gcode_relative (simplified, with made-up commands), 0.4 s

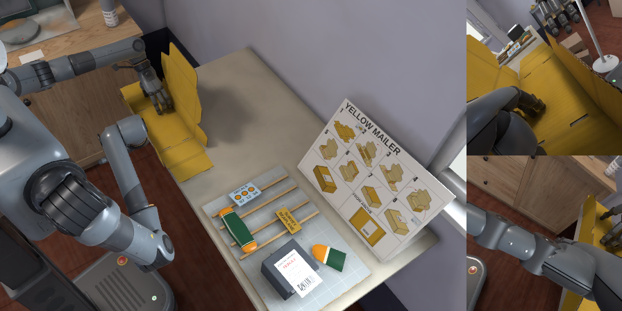R 334 30 918, -12 -32 -94, 37 87 -34, 96, tips 123 0 31, 33 143 96, 6 153 101, -23 152 87. L 569 271 867, 3 -2 -100, 11 99 -2, 96, tips 19 8 122, 29 -106 123, 6 -107 125, -18 -107 121. Base. Camera 20 -731 2019, 41 42 -81, 71 -70 0

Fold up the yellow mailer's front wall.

T1 G91 G1 X-36.2 Y-23.3 Z-5.3 A2.2 B-1.2 C-10.9 S96.0
T1 M100 (ring) 1.2 -4.7 7.0
T2 G91 G1 X0.0 Y0.0 Z0.0 A0.0 B0.0 C0.0 S95.2
T2 M100 (thumb) -1.2 -0.8 -0.3
M100 (base) -0.1 0.0 0.0
